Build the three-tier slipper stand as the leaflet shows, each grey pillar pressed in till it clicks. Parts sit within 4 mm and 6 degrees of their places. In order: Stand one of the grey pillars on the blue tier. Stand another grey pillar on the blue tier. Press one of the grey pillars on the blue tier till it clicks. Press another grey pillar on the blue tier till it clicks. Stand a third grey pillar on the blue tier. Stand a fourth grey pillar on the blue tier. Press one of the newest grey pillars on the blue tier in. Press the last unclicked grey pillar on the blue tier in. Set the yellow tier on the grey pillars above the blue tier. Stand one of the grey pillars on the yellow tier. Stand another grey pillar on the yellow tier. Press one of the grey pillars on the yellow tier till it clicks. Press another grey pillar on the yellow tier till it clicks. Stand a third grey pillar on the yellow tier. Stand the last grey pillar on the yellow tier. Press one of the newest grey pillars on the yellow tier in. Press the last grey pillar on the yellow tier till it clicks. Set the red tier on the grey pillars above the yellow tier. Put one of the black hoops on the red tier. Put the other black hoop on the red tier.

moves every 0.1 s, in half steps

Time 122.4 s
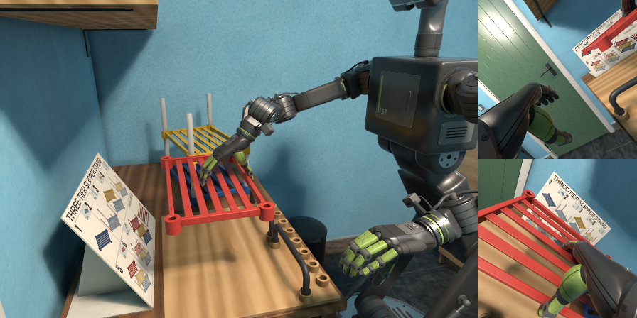C520 R489591470500600500403500475096t516481619i521616618m504614621r488615617l472604602e536557549 L556604386444582487580557520076t515499625i521408626m504408626r487407621l473407608e654534364

R503386534e486450521
R502388536500496502500t495538506e488448521
R500390538e490448521
R502392546500496500500t495536506e493450527
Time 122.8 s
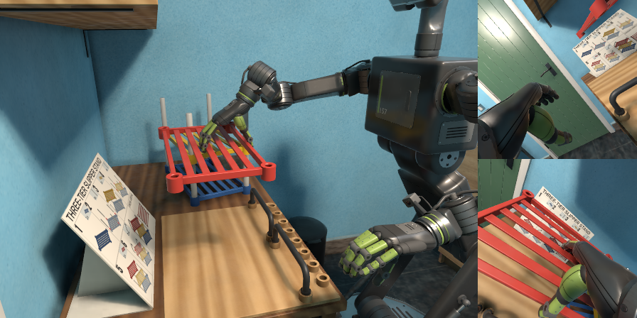C520 R489568478500600500404500472096t515480619i521616618m504614621r488615617l472604602e534547554 L556604386444582487580557520076t515499625i521408626m504408626r487407621l473407608e654534364

R505398557500496500500e497454534
R505410571500496502500t496534506m500487502e502458546
R504422585500494502500
R503440597500492500500
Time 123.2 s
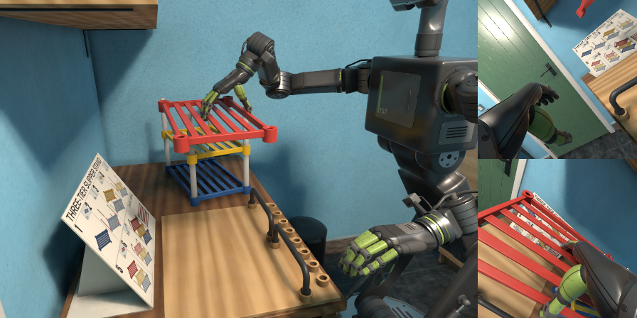C520 R489550494500600500405500468096t515480619i522616618m504614621r488615617l472604602e534538565 L556604386444582487580557520076t515499625i521408626m504408626r487407621l473407608e654534364

R504456603500492500500t496533506i499474508
R505470609500492500500
R505484611500492500500
R505494611500492500500t497532506i499473507m501487502r501489504
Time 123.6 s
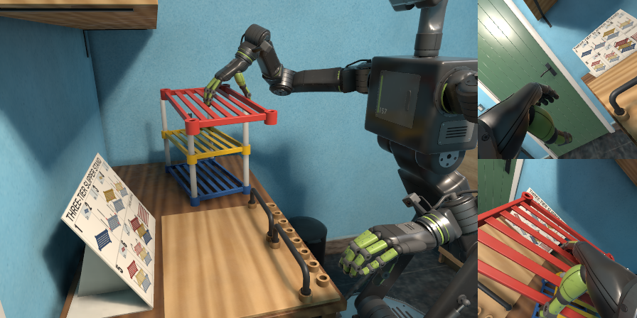C520 R490546517500600500407500462096t515480619i521616618m504614621r488615617l472605602e540537582 L556604386444582487580557520076t515499625i521408626m504408626r487407621l473407608e654534364

R505496611500492502500t497530506
R503496609500492502500t497529506i499474507m501488502
R504496601500492500500t497528506r500488504
R505498577500494500500
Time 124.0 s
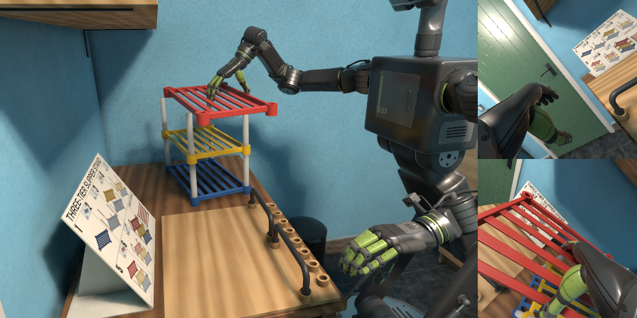C520 R490546540500600500410500457096t515479618i521616618m504613621r488615617l472605602e550539598 L556604387444582487580557520076t515499625i521408626m504408626r487407621l473407608e654534364

R503496551e529492533
R502496524
hold
hold
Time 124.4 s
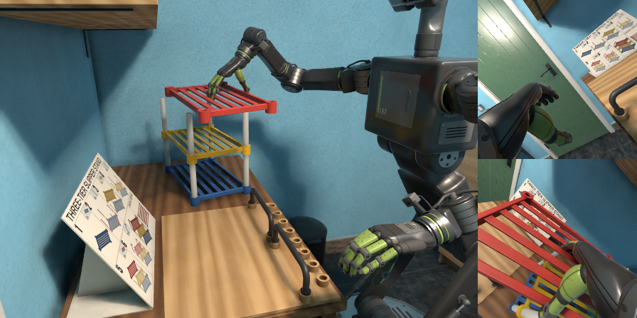C520 R490546544500600500410500456096t515479618i521615618m504613621r487614617l472605602e554538603 L556604387444582487580557520076t515499625i521408626m504408626r487407621l473407608e654534364

Rt497530506r501488504
R502496500500500502500
hold
Rt498531506i499473507m500487502r501487504
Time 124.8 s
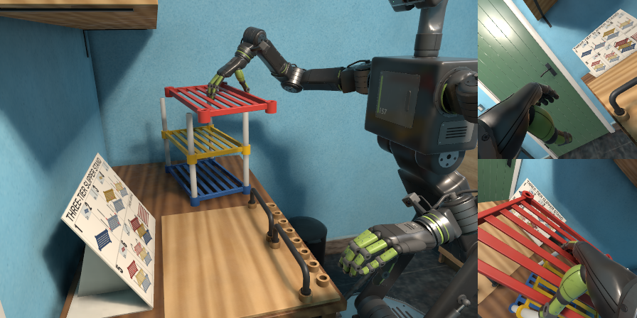C520 R490546544500600500410500456096t515479618i521616618m504613621r488614617l472605602e554538603 L556604387444582487580557520076t515499625i521408626m504408626r487407621l473407608e654534364

hold
R504496500
hold
R504496500
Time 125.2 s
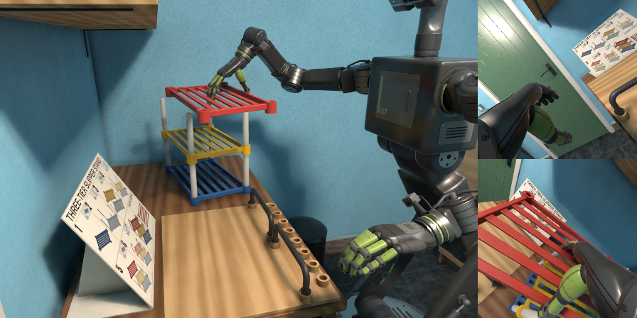C520 R490546544500600500410500456096t516480618i521616618m504613621r487614617l472605602e554538603 L556604387444582487580557520076t515499625i521408626m504408626r487407621l473407608e655534364

hold
hold
Rt496530506i500473507m501488502
B501494500
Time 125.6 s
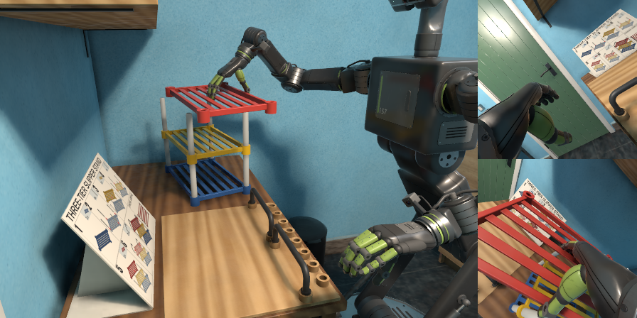C520 R490546544500600500410500456096t516479619i521616618m504613621r488614617l472606601e554538603 L556604387444582487580557520076t515499625i521408626m504408626r487407621l473407608e655534364

Rt495528506 B502482500
B503469500
R498500516 B504459500
Rt495527506i499475507m501489502 B506451500
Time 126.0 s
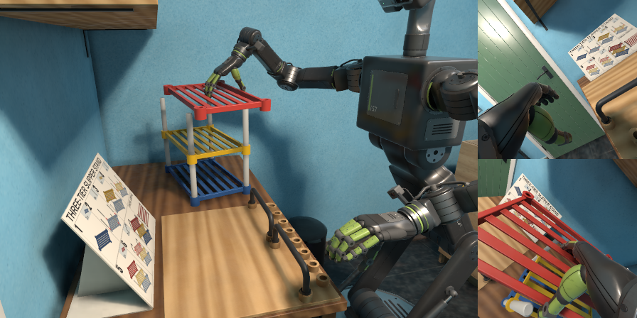C520 R485546558500600500410500456096t516479618i521615618m504613622r488614618l472606601e551538615 L551604400444582487580557520076t515499625i521408626m504408626r487407621l473407608e650534375

B507445500
B507442500
B506443500
B506446500
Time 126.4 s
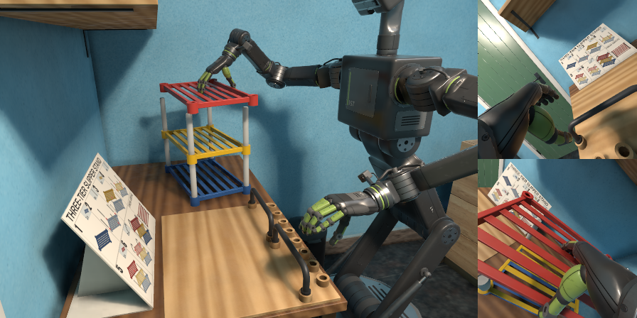C520 R476546581500600500410500456096t515478618i521615619m505613622r488614618l472606601e542538637 L542604424444582486580557520076t515499625i521408626m504408626r487407621l473407608e642534398

Rt496529506i500475506r500487504 B505453500
B504461500
B503472500
Rt497531506i499473507m500488501r501486505 B502484500
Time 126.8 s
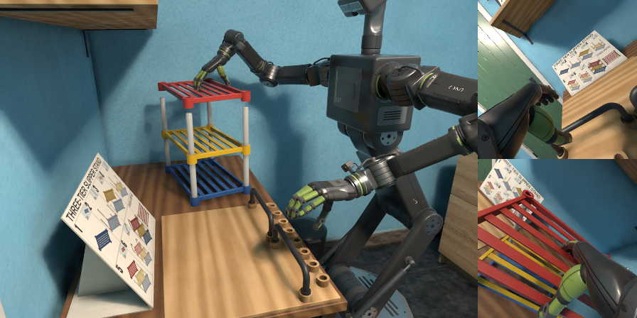C520 R471546597500600499410500456096t515479618i521615618m505613622r487614618l472606601e536538654 L536604439444582486580557519076t515499625i521408626m504408626r487407621l473407608e636534415

Rt497534506i499471507m500487501r501485505
Rr501484505
Rt497535506r501483505
hold
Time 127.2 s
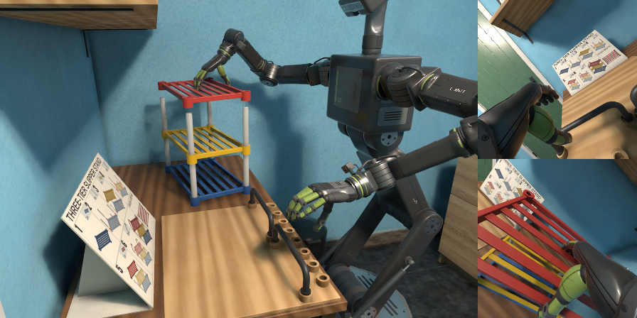C520 R471545595500600500410500456096t516479618i521615618m504613621r487614618l472606601e535538655 L537604438444582487580557520076t515499625i521408626m504408626r487407621l473407608e636534416

hold
hold
hold
Rt494533506m501487502
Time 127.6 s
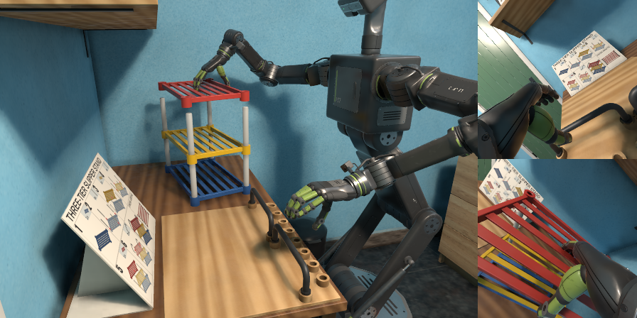C520 R471546596500600500410500456096t517480619i521616618m504613621r487614618l472606601e535538655 L536604439444582486580557520076t515499625i521408626m504408626r487407621l473407608e635534416

Rt494531506
Rt494530506i500472508m501488502
R502502500t493529505i500473507
R500514502496496502500t493527505m501489501
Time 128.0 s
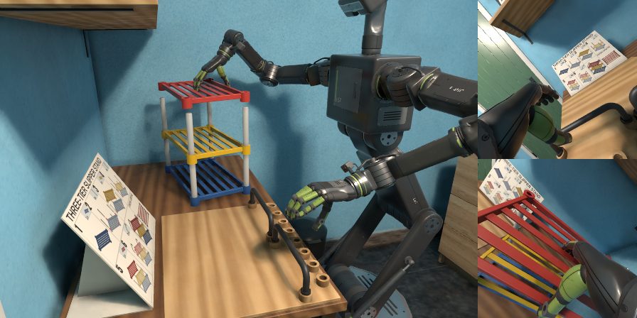C520 R471547596500600499410500456096t517479619i521616618m504613621r487614618l472606601e535538655 L537604438444582487580557520076t515499625i521408626m504408626r487407621l473407608e635534416

R500522504494494501500t493525505i500474507
R500520502
R502518500498498502500
R502514500t493527506i500473507
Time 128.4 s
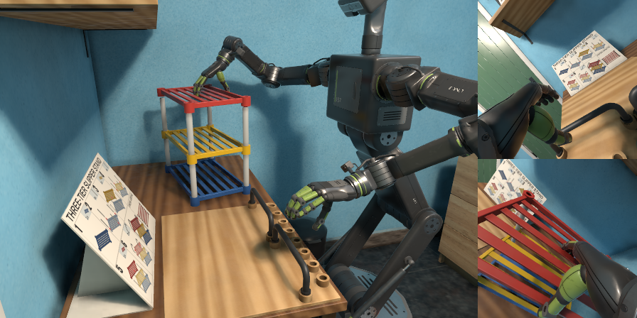C520 R470552596500600497412499453096t516479618i521615619m504613621r487614618l472606601e538540657 L537604439444582487580557520076t515499625i521408626m504408626r487407621l473407608e635534416

R502512500
R502512500t493530506i500473507m501489502
R502514500t494532507i500473507
R502514500
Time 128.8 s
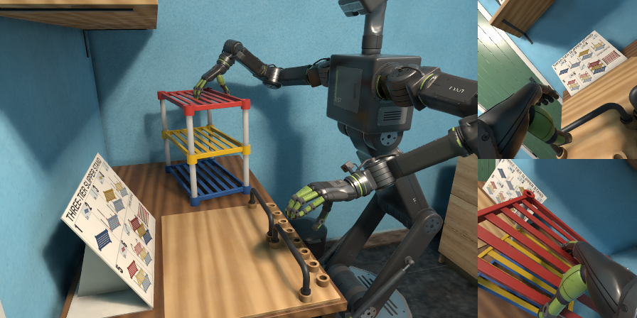C520 R470555596499600497411498454096t516478618i521614619m504612622r487613619l472606601e539541658 L537604438444582487580557520076t515499625i521408626m504408626r487407621l473407608e635534416

R504512500
hold
hold
hold
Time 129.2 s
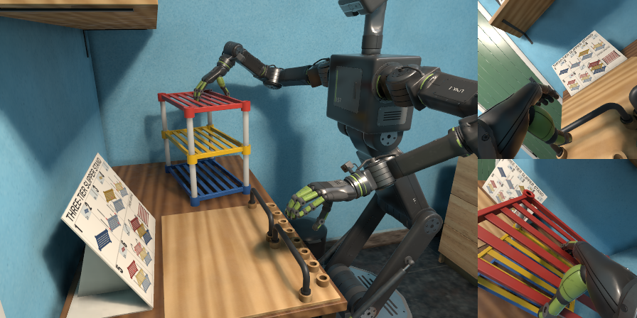C520 R470557596499600497411498454096t515478618i521614619m504612622r487613619l472606601e539542658 L537604438444582487580557520076t515499625i521408626m504408626r487407621l473407608e635534416

R502500500500498498500t498517506i500485505m501494501r501491503l500501500
Rt500501501i500499501m500499500r500499500
Rt498499499i500502499m500502499r500502499l500502499
Rt502497498i500503497m500504497r500504498l500504497
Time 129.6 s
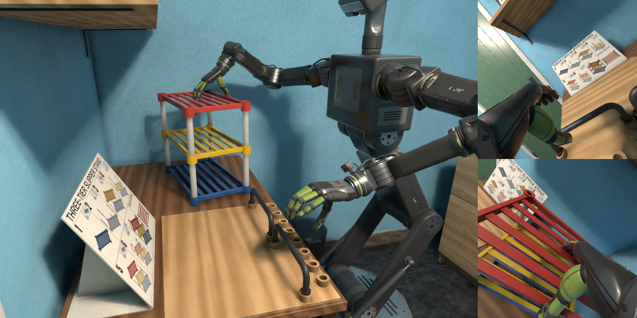C520 R470557596500600497411499454096t516475617i521618617m504614621r487615618l472608600e539542658 L537604438444582487580557520076t515499625i521408626m504408626r487407621l473407608e635534416

Rt501496497i500504496m500507495r500507495l500507494
Rt498497498m500507495r500507494l501506495
Rt495500498i500501499m500504497r500503497
Rt497501500i500499501m500502499l499504497
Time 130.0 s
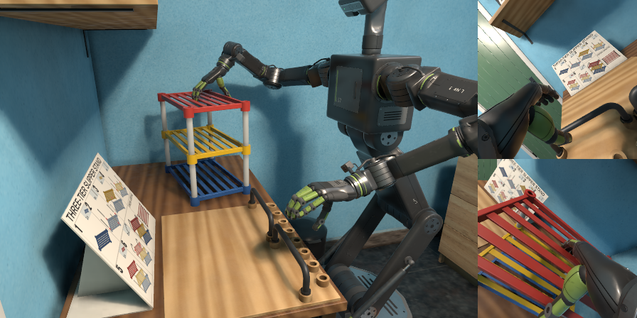C520 R470557596500600497412499453096t514472614i521620614m504619616r487621613l473612597e539542658 L537604438444582487580557520076t515499625i521408626m504408626r487407621l473407608e635534416

Rt500504501m500500501l498505495
Rt501509505i500497502m500498501r500495503l499501500
R502486500t501513506i500495502m500496501
R502462500t501499500i500501500m500502500r500501499l499503497
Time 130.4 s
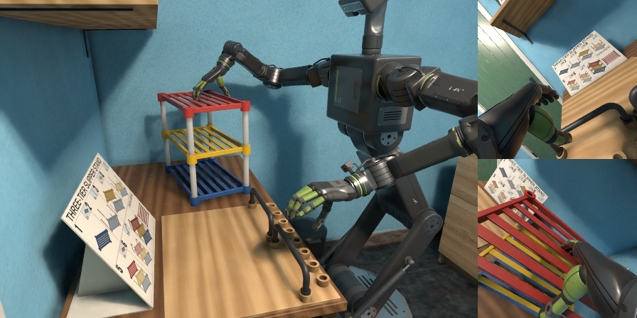C520 R470555596500600497412499453096t515478617i521618616m504617617r487617615l472613596e539542658 L537604439444582487580557520076t515499625i521408626m504408626r487407621l473407608e635534416

R502446500t501496498m500503499
R502446500t500494497l500503497
R502462500t500497498
R504480500t500500499
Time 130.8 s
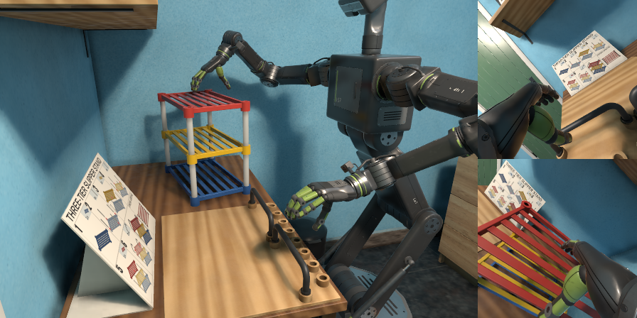C520 R470546596500600497412499453096t515473614i521620616m504620616r487621613l472617592e536539655 L537604438444582487580557520076t515499625i521408626m504408626r487407621l473407608e635534416

R504494502t500501500
hold
hold
hold
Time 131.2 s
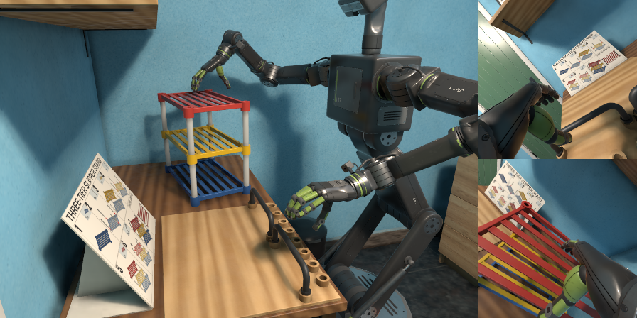C520 R470546596500600497412499453096t515474615i521620616m504620616r487621613l472617592e536538655 L537604438444582487580557520076t515499625i521408626m504408626r487407621l473407608e635534416

R512490479496502502500t500502502i500494504m500495503r500496503l500498502 L506514499t500497500i500504500m500504500r500506500l500505501
R526480456493502505500t500512507i500487508m500488507r500489508l500491508 L510530499t500490500i500511500m500511500
R539472433489504507500t500511507i500486508m500488508r500488507 L510532499t500490500r500506500l500505500
R548468418485504507500t500508505i500486506m500489506r500487505l500489508 L508522497t500497500i500504500m500505500r500506500l499500499
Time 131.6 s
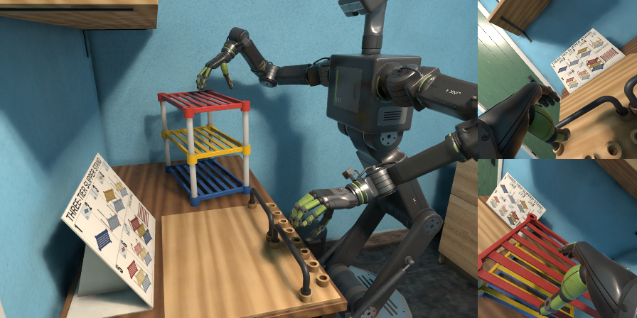C520 R476542585497599490411493456096t515484621i521607624m504609624r487609620l472609599e534539654 L538610438444582487580557520057t515490625i521418626m504418626r487414621l474417611e633536416

R553470409485504507500t500504502i500487503m500488502r500487502l500489507 L506512499500502500500t500498500i500502500m500502500l499498499
R553476409485504509500t500512503i500490501m500488501r500490501l500489506e475496471 Lt500498500l499497498
R553482409483504508500t500512502i500489500m500488500r500487500 Ll499497498
R553484407483504508500t500508501i500490500m500488500r500487500l501492504 Lt500498500i500502500m500501500l499499498
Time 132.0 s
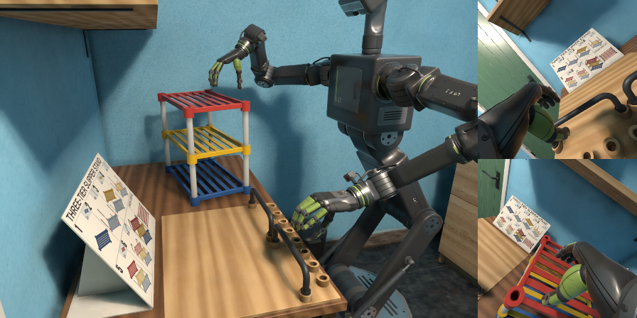C520 R488537564490597479410482460081t515496624i521591626m504593626r487593621l472596606e529538647 L538611438444582487580557519055t515489625i521419626m504419626r487418621l473418611e633536416

R553490407483504506500t500511500i500490500m500489500r500488500l501493503 Lt501491499i500505499m500503499
R556496405483504506500t500512500i500497500m500494500r500494500l500491502 Lt500499500i500499500m500500499
R555504407483504508500t500512500i500497500m500495500r500495500l500495501 Lm500499500
R553510407483504508500t499500500i500500499m500499500l500495500 Li500497500l500499500
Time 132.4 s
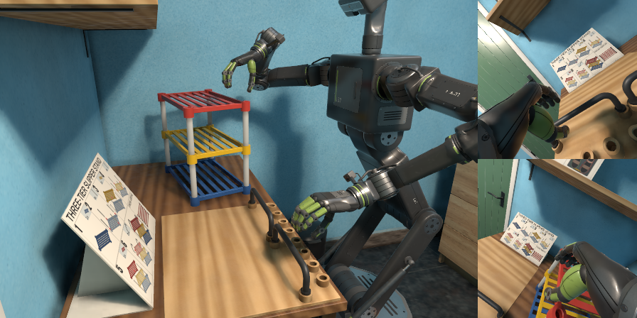C520 R499537543484593468410473466060t515509624i521584626m504584626r487583621l473587609e521539634 L538611438444582487580557519052t515486625i521419626m504419625r487418621l473417609e633536416

R551524411483504506500t500510500i500492499m500495499l500497500
R548540416485504507500t500503500i500497500m500498500
R545560426485504507500t501515499i500493500m500496500e488538437
R538574435487502507500t500499500i500502500m499500500
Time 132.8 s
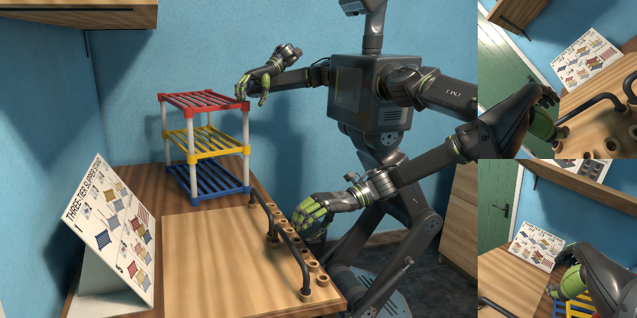C520 R509547525478589459411465472046t515518624i521578625m504580625r487582621l473584609e516545618 L538611438444582487580557519053t515487625i521419625m504419625r487418621l473416609e633536416

R531586449489502505500m500501500
R524596462492502503500
R519602472e521568488
R516604475496500502500e524564496
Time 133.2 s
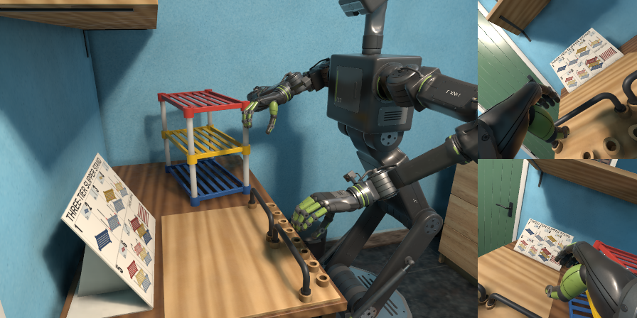C520 R514569516476586455411462475054t515513625i521581625m504582625r487582621l473584609e519560612 L538611438444582487580557519053t515487625i521419625m504419625r487418621l473416609e633536416

R514604477494502503500e528562499
R514606477e532562497
R514604477496500502500e533558495
R514606477496500502500e535556495
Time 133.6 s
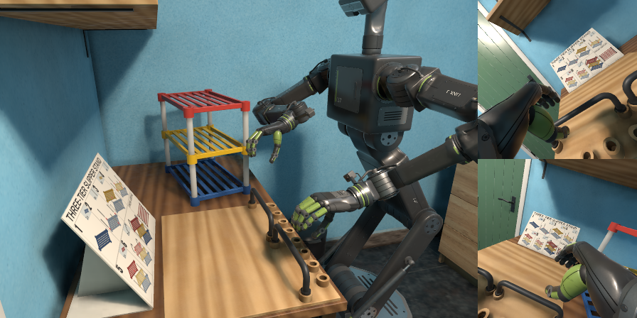C520 R517592510474584452411460477054t515513625i521581625m504582625r487582621l473584609e526573611 L538611438444582487580557519053t515487625i521419625m504419625r487418621l473416609e633536416

R514602477496502502500e535552491
R514592479496502502500e533546489
R509570487496500502500e525534492
R507548493496500502500e517522494
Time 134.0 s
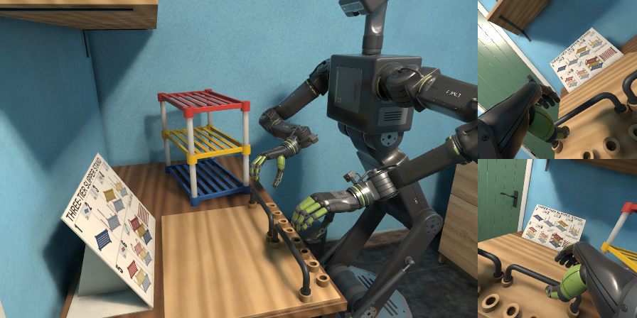C520 R519611506473582450412458479054t515513625i521581625m504582625r487582621l473584609e532583610 L538611438444582487580557519053t515487625i521419625m504419625r487418621l473416609e633536416

R504522496
hold
hold
L502498502
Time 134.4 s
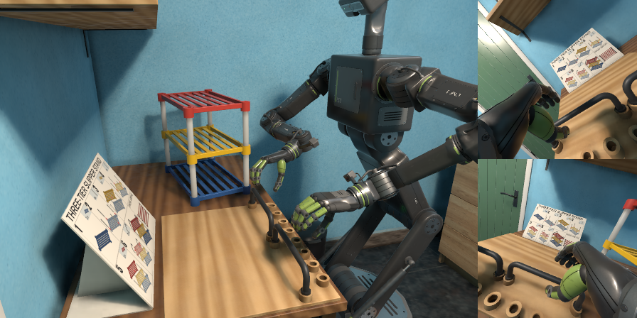C520 R520613505473582450412458479054t515513625i521581625m504582625r487582621l473584609e534584609 L538611438444582487580557519053t515487625i521419625m504419625r487418621l473416609e633536416

hold
hold
hold
R500498504
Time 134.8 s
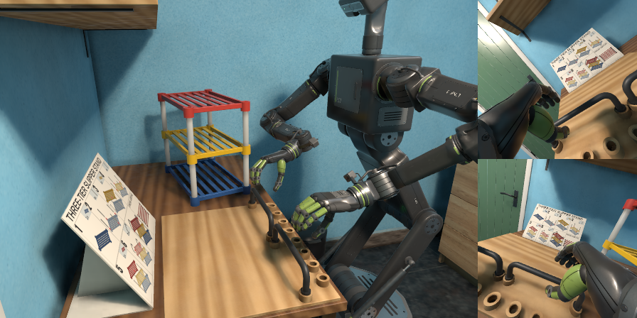C520 R520612505473582450412458479054t515513625i521581625m504582625r487582621l473584609e533584609 L538611438444582487580557519053t515487625i521419625m504419625r487418621l473416609e633536416

hold
R500498504
hold
hold
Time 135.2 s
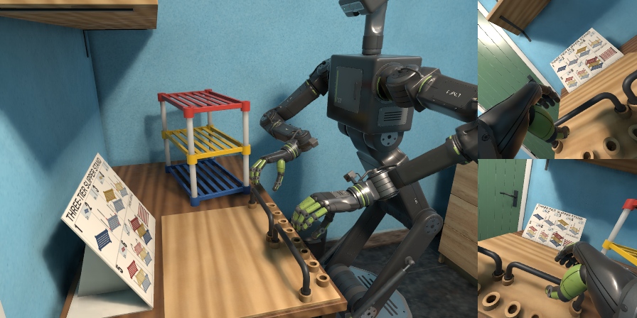C520 R519612506473582450412458479054t515513625i521581625m504582625r487582621l473584609e533584610 L538611438444582487580557519053t515487625i521419625m504419625r487418621l473416609e633536416

hold
R495512493t500512500i500488500m500488500r500488500l500488500 L488512503t500488500i500512500m500512500r500512500l500512500
R489528485 L476528502
R486538479t500511500i500488500m500488500r500488500l500489500 L468536503t500488500i500512500m500512500r500512500l500511500
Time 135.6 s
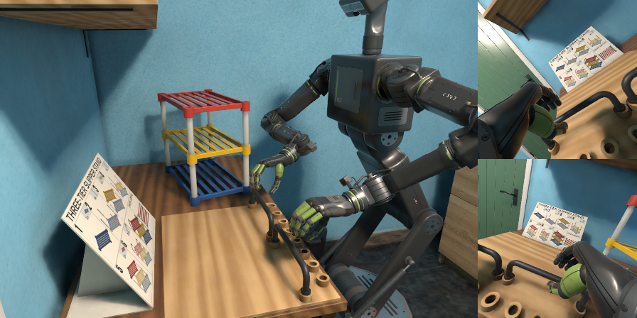C520 R518617503473582450412458479033t515523625i521571625m504571625r487571622l473573609e534585608 L535615438444582487580557519032t515477625i521430625m504430625r487428621l472427609e629539415

R486538477t500511500i500489500m500488500r500488500l500488500 L468534503t500489499i500512500m500512500r500512500l500512500
R490530483t500511500i500489500m500489500r500489500l500489500 L472528503i500509500m500508500l500509500
R493522489t500505498i500497499m500498499r500494500l500494500e502502484 L480522502t501489497i499505499m500503499r500506500l500506500
R496510496t502519493i500490497m500494498r500497500l500497500 L492510503t500498500i500504500m500504500r500504500l500503500
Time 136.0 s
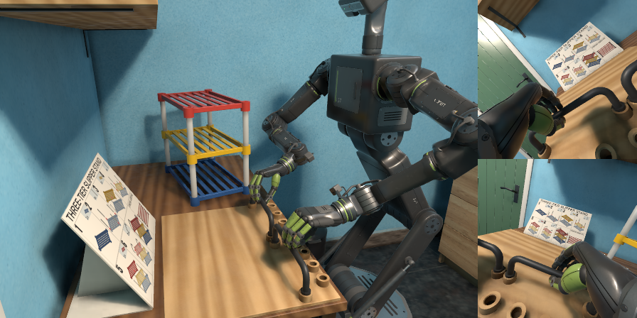C520 R515623499473582450412458479014t515533624i521561625m504562625r487560622l473562609e535587605 L529621438444582487580557519013t515466623i521438625m504438625r487439622l472437609e622545415

Rt503530487i499484494m500491496r500496500l500496500 Lt500501500i500502500m500501500r500505500l500504500
Rt505537481i499477491m500487495 L502500502t502485495i500511496m501506498r501503499l500504500
Rt505538479i499476489m501487494r501493497l501496499 Lt504467485i499518492m501509495r501504498
Rt505536480i498477490r501493497l501496499 Lt505463481i499520491m501511495r501505498
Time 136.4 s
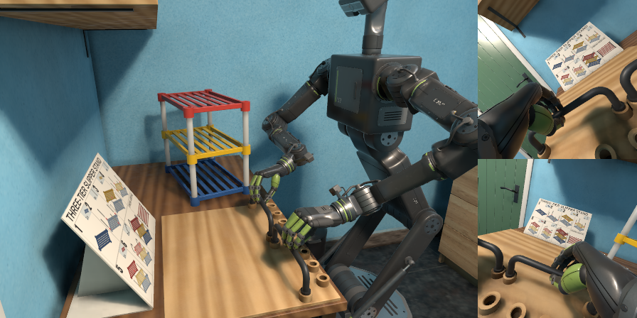C520 R515623499473582450412458479009t516536623i522560625m504560625r487557622l473559610e535586604 L529621438444582487580557519010t515465623i521441625m504440625r487441621l472442609e621545415

Rt504533483i498480491m501489495r501495498 Li498521491m500511495r501504498l500502500
Rt503530486i497483493m500490496l500497499 Lt504466482
Rt501526489i495486495m499492497r501497499 Lt504469485i500520492
Rt501522491i497488496m500493497 Lt505471487i504519493m501510496r500503499
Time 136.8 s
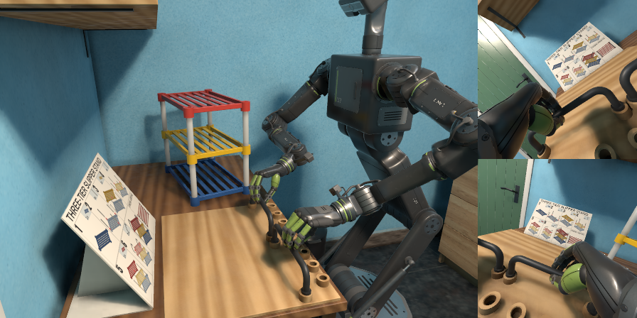C520 R515623499473582450412458479010t515535624i521560625m504560625r488557622l472559609e535586604 L529621438444582487580557519010t515465623i519440625m504440625r488441621l472443609e621545415

Rt501518493i499489496l501498499 Lt504474488i503518493m501509496r500502499
Rt501516495i499491497m500494498r500497499 Lt503477490i501515494r500502500
Rt501514496m500495498r500498499l502499500 Lt502480492i501514495m500508497r500501500
Rt501515495 Lt501481493i501513495m500507497
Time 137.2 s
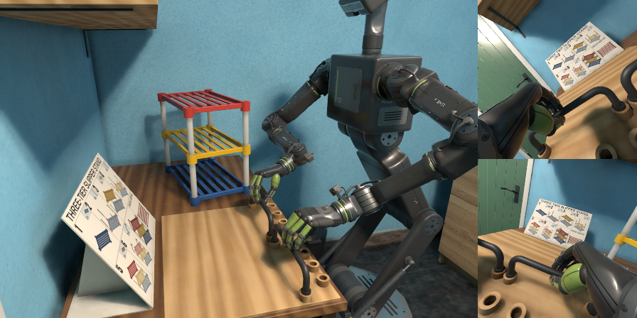C520 R515623499473582450412458479011t515534624i521560625m504560625r487557622l473559609e535586604 L529621438444582487580557519010t516465623i521440625m504440625r488440621l472443609e621545415

Rl501500500 Lt501482493
Li500512496
Rt502516494
R502496502t502517494i499490497m500494497r500497499 Lt501481493
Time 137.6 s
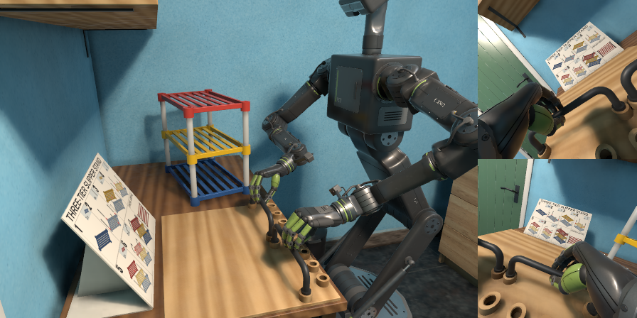C520 R515623499473582450412458479010t515534624i521560625m504560625r487557622l473560609e535586604 L529621438444582487580557519010t516465623i522440625m504440625r488440621l472443609e621545415

R502476502t502518494
R500450502t502519493i499489496
R498430502e478476494
R498420504t502518494l499499500e475470493
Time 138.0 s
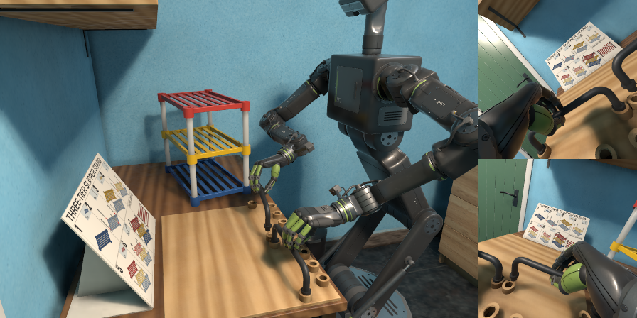C520 R515612499473582450412458479010t515535624i520560625m504559625r487556621l473559609e533584604 L529621438444582487580557519010t516465623i522440625m504440625r488440621l472443609e621545415

R491408505500502500500e473466493
R483402506500504500500e469462491
R479394508t501517494i500490496l500499500e467456491
R479394510500502500500e469454491
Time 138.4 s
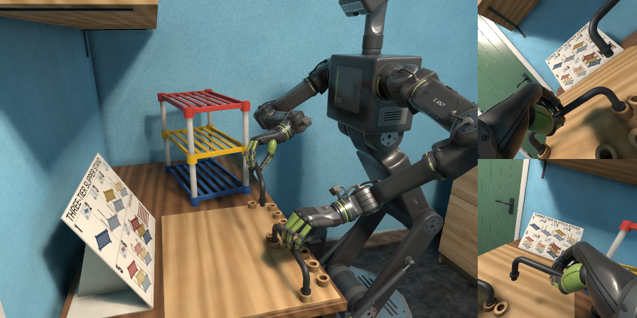C520 R511591500472582450411458481010t515535624i520560625m504559625r487555621l472558609e526575603 L529621438444582487580557519010t516465623i522440625m504440625r488440621l472443609e621545415

R477394510500504500500t501516494e469450489
R475392510500504502500e469448485 L502498504
R475392510500504502500e471446485
R477394510500504500500t501518493i500489496m501494497l500499500e473442483 L502494502
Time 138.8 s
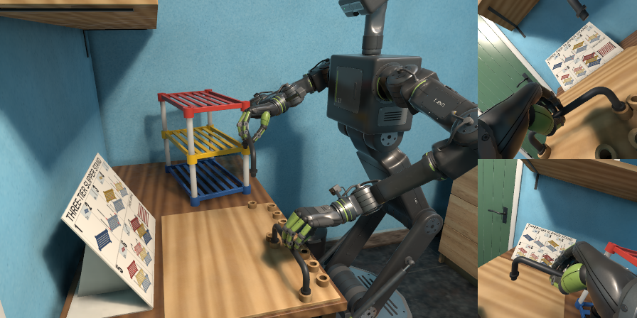C520 R505568502470582451411458483010t515534624i521560625m504559625r487555621l472558609e520564600 L529621438444582487580557519010t516466623i522440625m504440625r488440621l472443609e621545415

R477394510t501519493i500488496e477440484 L502474502
R477394510500504500500e479440484 L500450504
R477390512t502520492m500493497e482436482 L499430508
R477394514500504502500e486436483 L497424514500504500500
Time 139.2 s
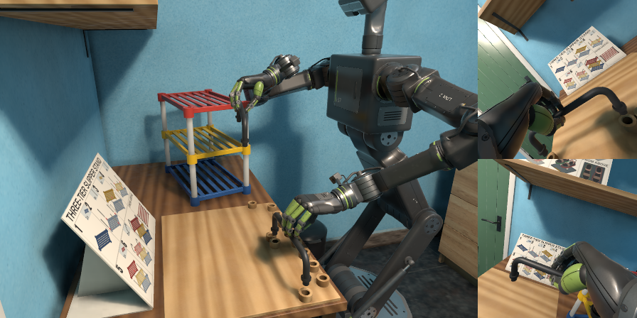C520 R499545504469582452411458485010t515535624i522560625m504559625r487555621l472557609e515551597 L529611439444582487580557519010t516466623i522441625m504440625r488440621l472443609e625540415

R474396520500506502500e487438491 L487420533500512500500
R469400527500508500500t501519493e491438493 L477418552500518502500
R462408542500512500500e493442505 L472420566500522502500
R456418556498518502500t501518494e496448516 L469420571500524500500
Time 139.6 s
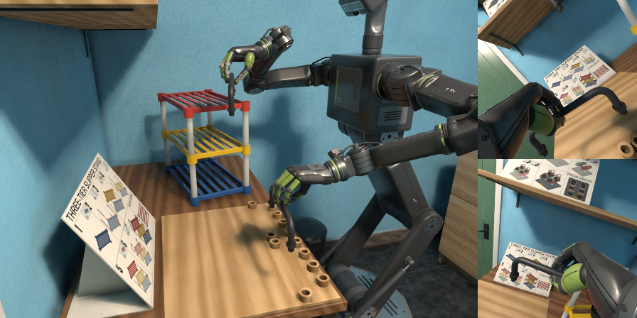C520 R491524510465582455410458492010t515535624i522560625m504559625r487555621l472557609e513538597 L523594450443582495582557507010t516466623i522441625m504440625r488440621l472443609e629536415

R453436572498522502500 L469422573500526500500
R450450582500524500500t501517494i499489496m501494497 L469422571500526500500
R449470587500524500500t501516494i499490496 L471422572502524500500
R451480592500526502500t501515495 L471418572502524502500
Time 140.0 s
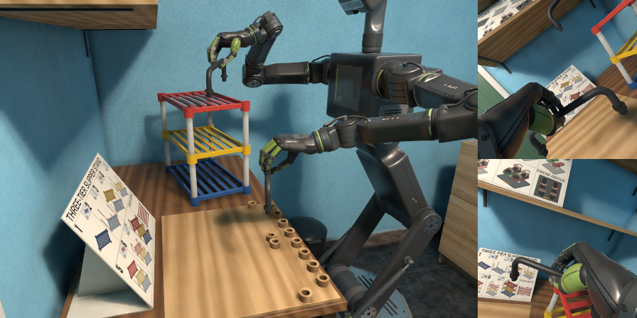C520 R479515528458582461410458508010t515534624i521559625m504559625r487555621l472557609e513532605 L517577465443582506582557492010t516466623i522441625m504440625r488440621l472443609e624534414

R450490596500526500500e505496555 L469420571500526502500
R450496596500528500500t501518493i499489496e507498555 L469422571500526500500
R451498594500528500500t501519493 L469422571500524500500
R451496594500526502500t501520493 L469420571502524502500
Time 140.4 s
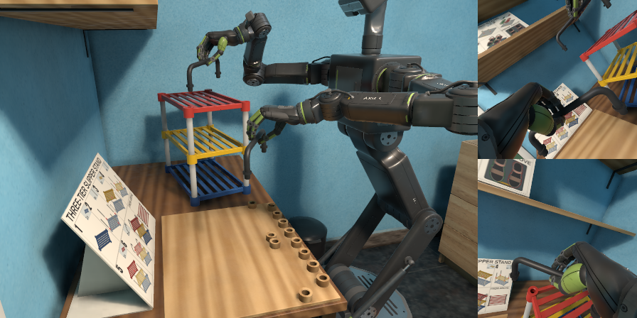C520 R467515548451582471413458527010t515534624i521559625m505559624r487555621l472557609e514532616 L509560481445582516578557477010t516466623i522441625m504440625r488440621l472443609e612532414

R450498596500526500500i499488495m500493497 L471420572502524500500e435458512
R450498596500528500500 L471420572500524500500
R450498596500528500500e512498539 L471420572500524500500
R451498594500528502500e512498537 L469422571502524500500
